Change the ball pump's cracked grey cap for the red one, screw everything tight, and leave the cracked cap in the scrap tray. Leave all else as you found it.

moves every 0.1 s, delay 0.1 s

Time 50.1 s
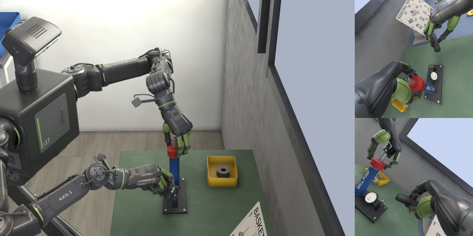C531 R487747552555582515579443522017t514530624i524560626m506562626r490543556l478542550e385730489 L496741598499600502435497576038t515481624i524427625m506428625r490457556l478458551e480707691

L500501500500500500500
hold
Rt504521493i498487495 Lt504465489i497518496m500515495
L500501499499500499500t503473493i498514497m500512497
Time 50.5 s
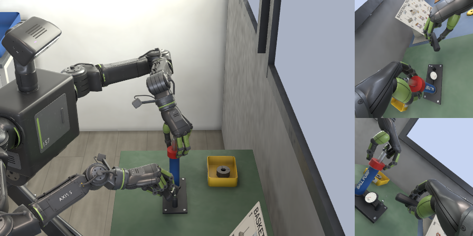C531 R487747552555582515579443522017t514530624i524560626m506562626r490543556l478542550e385730489 L496742598498600503435497576038t515481624i524427625m506428625r490457556l478458551e480707691

L504500494496500497500t501491498i499505499m500504499
L510499489493500495500t500501500i500499500m500499500
L518498490490498497500t501500500i501494500m500495500
L524500493490496501500t500496500i501491501m500492501
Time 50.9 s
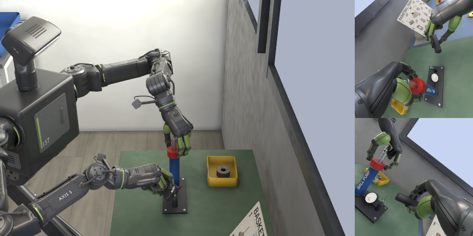C531 R487746553556582515579442522017t515530624i524560626m506562626r490543556l478542550e385730489 L497741597501600498435502576045t514491624i523430625m506430625r490457556l478458551e480708691

L527503493495495507500t501499500i500484500m500483500r500502503l501502502
L527506488502494511500t505500500i500483500m500482500r500501503l500501503
L518507481508493509500t508501501r500502506l500502506
L506505477513493504500t509501501i500495500r500501505e511487457
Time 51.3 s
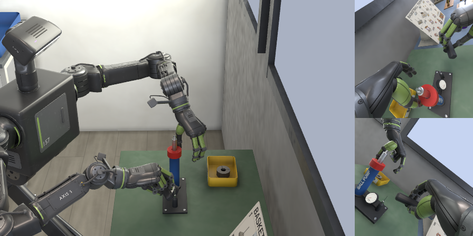C531 R487747553555582515579443522017t515530624i524560626m506562626r490543556l478542550e385730489 L508742594492599493430500571072t509499624i524412626m506412625r490458558l479460553e482710689

L493501478513493496500t509500501i499499500r500500504l500500503e507482461
L482497483511493490500t512500501r500500502l501500502e504484469
L475495494505493486500t513505500r500500502e501489486
L475494506499493485500t509510499
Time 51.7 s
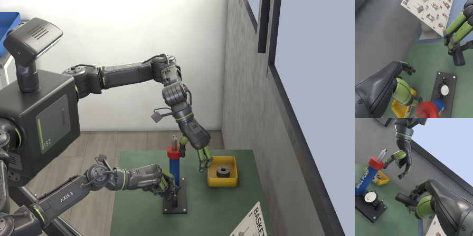C531 R488747552555582515579443521017t515530624i524560626m506562626r490543556l478542550e385730489 L508744586495599510423490563069t513492625i524407626m506407625r490459564l478460558e485704673

L482494519492492488500t503512499r500500502l500500501
L491493526487493493500t497511499r500501501
L503496528486493501500t495509499
L514499526488493507500t490505499
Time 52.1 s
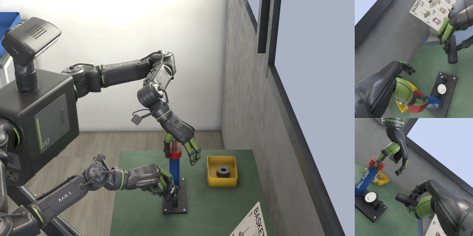C531 R487747552556582515579442521017t515530624i524560626m506562626r490543556l478542550e384730489 L501742591511599500417509555079t528501624i523407626m506407625r490460566l479461559e483704681

L523502516493493512500t488498500
L529503505499493514500t486493501
L527504492505494512500t490487502
L517504481511494509500t500487502e510488462
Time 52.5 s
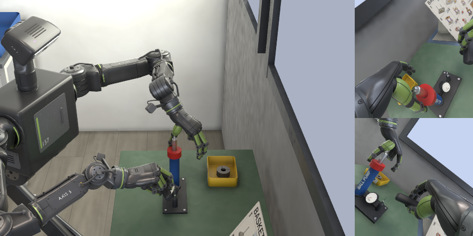C531 R487746553556582515579442522017t515530624i524560626m506562626r490543556l478542550e385730489 L507743598496599491411501545089t512511622i523407626m506407625r490460566l479461559e481708689

L502501477514493502500t504490501
L490497478514493494500t508493501
L479495487509493488500t511498501
L474493497503493485500t511505501
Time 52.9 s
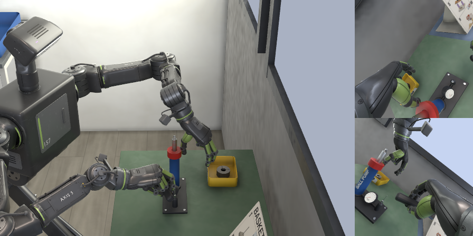C531 R488747552555582515579443522017t515530624i524560626m506562626r490543556l478542550e385730489 L511744591492599508407490536069t506491624i523407626m506407625r490460566l479461559e485703673

L475494511496493487500t508512500
L481495522491493490500t502516500
L494497529487493496500t495516499
L506500530486493502500t492512499
